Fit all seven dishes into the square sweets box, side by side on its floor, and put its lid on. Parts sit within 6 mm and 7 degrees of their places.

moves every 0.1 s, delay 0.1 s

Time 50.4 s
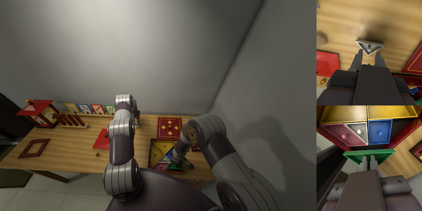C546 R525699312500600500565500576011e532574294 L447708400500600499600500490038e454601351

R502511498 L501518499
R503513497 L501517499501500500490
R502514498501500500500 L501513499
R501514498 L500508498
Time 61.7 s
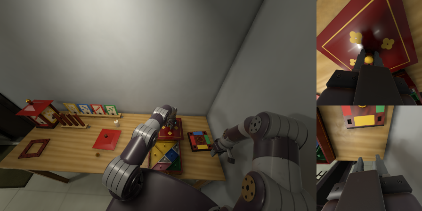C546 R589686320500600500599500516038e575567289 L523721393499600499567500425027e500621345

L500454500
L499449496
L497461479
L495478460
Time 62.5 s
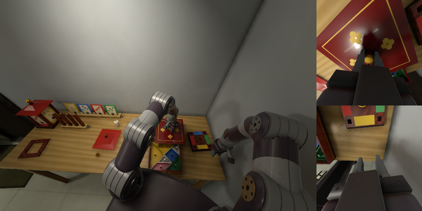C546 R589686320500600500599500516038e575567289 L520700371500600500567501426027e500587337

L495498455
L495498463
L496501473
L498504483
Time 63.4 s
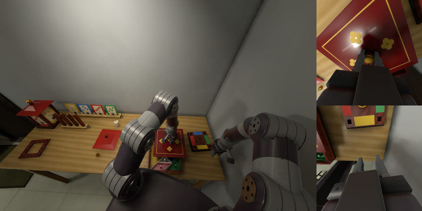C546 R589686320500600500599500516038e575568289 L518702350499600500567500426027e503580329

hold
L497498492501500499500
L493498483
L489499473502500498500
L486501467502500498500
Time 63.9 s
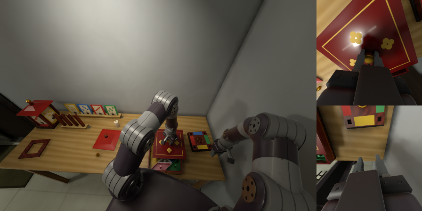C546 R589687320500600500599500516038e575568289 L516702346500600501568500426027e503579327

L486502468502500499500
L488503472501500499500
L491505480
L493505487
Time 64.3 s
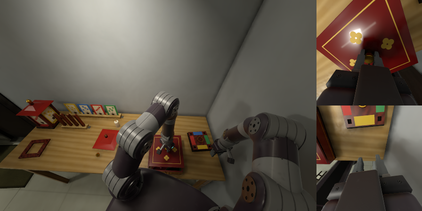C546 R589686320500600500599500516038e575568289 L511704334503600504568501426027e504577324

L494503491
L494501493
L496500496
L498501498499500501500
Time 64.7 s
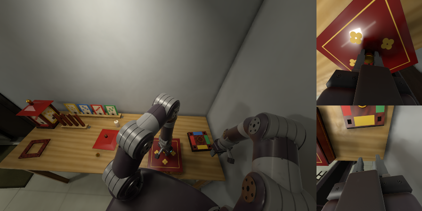C546 R589686320500600500599500516038e575568289 L508706329503600504568501426027e504579324

L499503498498500502500
L499503499
L499501499499500501500
hold
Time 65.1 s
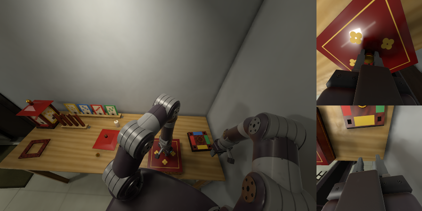C546 R589686320500600500599500516038e575568289 L508707329502600502568501426027e504580324

hold
L500501499500500500515
hold
hold
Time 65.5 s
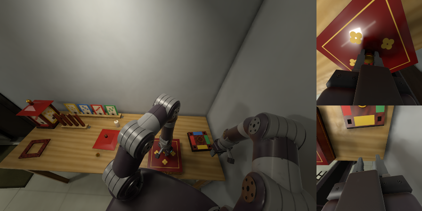C546 R589686320500600500599500516038e575568289 L508707329501600502568501426038e505580324

hold
L499499499
L499493500
L500484500
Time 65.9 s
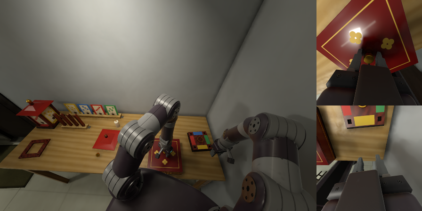C546 R589686320500600500599500516038e575568289 L508707329501600502568501426042e505581324

L500473499
Re500500499 L499466499e491468490
L498464498
L497464496
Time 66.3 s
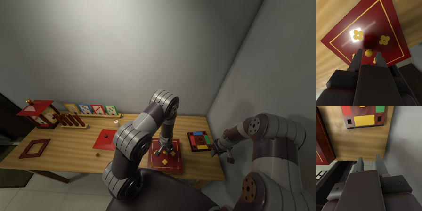C546 R589687320500600500599500516038e575569289 L508697329501600502568500426042e502571321

L495467493500500500500
L493472491
L492477491
L492483492
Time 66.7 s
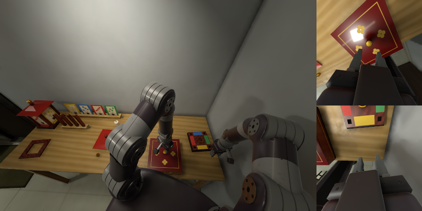C546 R589687320500600500599500516038e575569289 L506684327502600502568500426042e496558313

L494489494
hold
L499498499
L500499499
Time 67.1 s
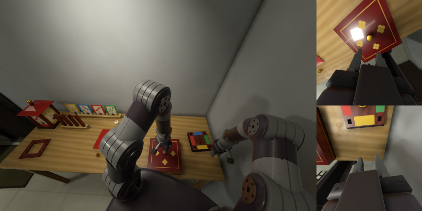C546 R589687320500600500599500516038e575569289 L504679325502600502568500426042e492554310

hold
hold
hold
hold
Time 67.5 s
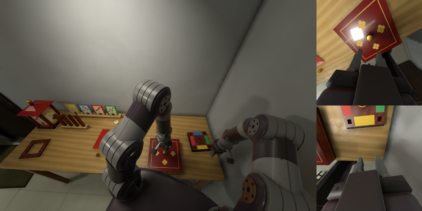C546 R589687320500600500599500516038e575569289 L504679324502600502568500426042e492554309

hold
hold
hold
hold
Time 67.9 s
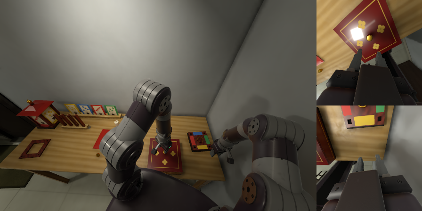C546 R589687320500600500599500516038e575569289 L504679324502600502568500426042e492554309

done
